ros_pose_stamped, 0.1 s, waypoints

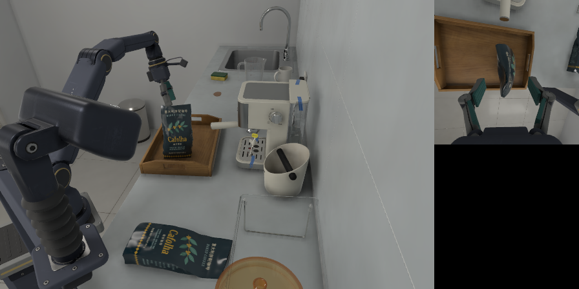R 574 267 231, 8 -30 -95, -56 -80 21, 81. Camera 123 -716 717, 46 70 -54, 82 -57 -4
pose: {position: {x: 0.5741, y: 0.2671, z: 0.2314}, orientation: {x: 0.946, y: -0.284, z: 0.082, w: 0.137}}
gripper: {position: 0.0810}

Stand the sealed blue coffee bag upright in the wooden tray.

pose: {position: {x: 0.5750, y: 0.2678, z: 0.2524}, orientation: {x: 0.948, y: -0.287, z: 0.072, w: 0.115}}
gripper: {position: 0.0956}
